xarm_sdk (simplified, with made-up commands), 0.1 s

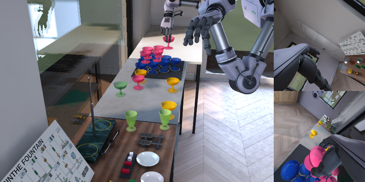R 408 -500 231, 0 -1 -100, 20 98 -1, 65, tips 15 7 124, 24 86 125, 5 87 125, -12 43 56, -28 39 51. L 387 465 476, 10 57 -81, -68 -56 -48, 96, tips 15 12 123, 26 -105 124, 5 -106 125, -16 -106 122, -40 -102 103. Base. Camera 555 1379 762, 3 -90 -44, -100 -3 -1
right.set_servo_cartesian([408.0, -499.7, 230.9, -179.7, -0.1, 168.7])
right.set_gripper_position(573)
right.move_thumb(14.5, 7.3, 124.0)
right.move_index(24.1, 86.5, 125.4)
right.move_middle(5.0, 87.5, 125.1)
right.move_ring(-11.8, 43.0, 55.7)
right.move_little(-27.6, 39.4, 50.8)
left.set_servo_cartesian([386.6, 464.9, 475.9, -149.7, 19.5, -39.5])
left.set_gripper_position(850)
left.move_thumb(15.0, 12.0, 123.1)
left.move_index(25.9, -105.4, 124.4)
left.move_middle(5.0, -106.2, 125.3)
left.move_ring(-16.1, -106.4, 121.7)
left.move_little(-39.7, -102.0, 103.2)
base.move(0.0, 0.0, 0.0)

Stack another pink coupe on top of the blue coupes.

right.set_servo_cartesian([395.2, -526.3, 195.0, -179.7, -0.1, 169.7])
right.set_gripper_position(443)
right.move_thumb(15.6, 21.6, 123.5)
right.move_index(23.1, 77.5, 125.1)
right.move_middle(5.0, 81.2, 124.3)
right.move_ring(-11.7, 43.0, 55.6)
right.move_little(-27.4, 39.5, 50.7)
left.set_servo_cartesian([386.6, 465.2, 476.0, -149.6, 19.6, -39.4])
base.move(0.0, -0.1, 0.0)
